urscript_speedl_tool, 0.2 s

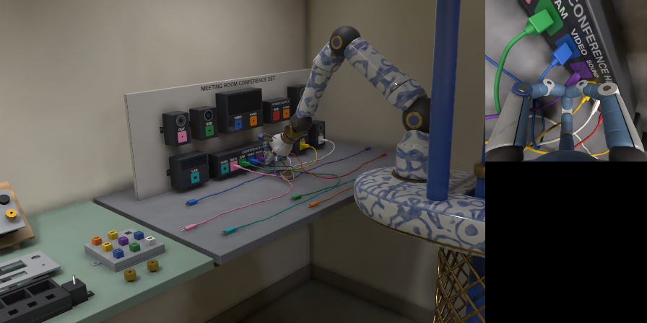R 73 480 1782, -47 68 56, 46 -35 82, 1, tips 0 -9 133, 5 3 130, -8 6 133. Base. Camera 526, -1 26 97, 100 5 0

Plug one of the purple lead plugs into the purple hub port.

speedl(in_tool([0.025, 0.013, 0.031, 0.00, 0.00, 0.00]), a=5)
rq_move(255)
set_thumb([0.000, 0.009, -0.007])
set_index([-0.013, -0.008, -0.012])
set_middle([0.017, -0.008, -0.015])
set_base([-0.002, 0.000, 0.00])
